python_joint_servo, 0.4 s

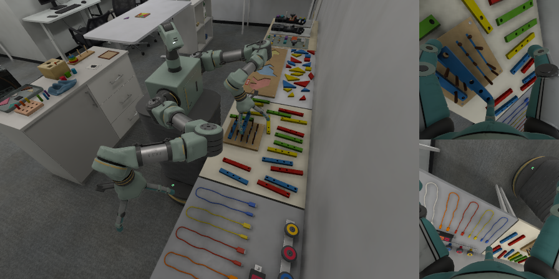R joints 105 24 66 111 26 126 -94, 165 -588 197, 0 0 -100, 0 100 0, 142, tips 0 -108 127, 96 55 129, -96 55 129. L joints 104 14 -94 126 -142 112 75, 435 2 118, 47 -1 -88, 88 -1 47, 142, tips 0 80 146, 81 -42 141, -80 -41 141. Torso joints 249. Base. Camera 526 -762 838, -27 60 -75, 93 36 -5
right.servo_j([1.839, 0.416, 1.149, 1.934, 0.447, 2.204, -1.644])
right.gripper.move(0.142)
right.move_thumb(0.000, -0.108, 0.127)
right.move_index(0.096, 0.055, 0.129)
right.move_middle(-0.096, 0.055, 0.129)
left.servo_j([1.823, 0.237, -1.635, 2.198, -2.472, 1.957, 1.312])
left.gripper.move(0.142)
left.move_thumb(0.000, 0.080, 0.146)
left.move_index(0.081, -0.042, 0.141)
left.move_middle(-0.080, -0.041, 0.141)
torso.move(0.249)
base.move(0.000, 0.000, 0.000)

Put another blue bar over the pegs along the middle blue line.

right.move_thumb(0.000, -0.109, 0.127)
right.move_index(0.096, 0.055, 0.128)
right.move_middle(-0.096, 0.055, 0.128)
left.servo_j([1.782, 0.233, -1.661, 2.203, -2.506, 1.948, 1.345])
left.move_index(0.067, -0.038, 0.147)
left.move_middle(-0.066, -0.038, 0.147)
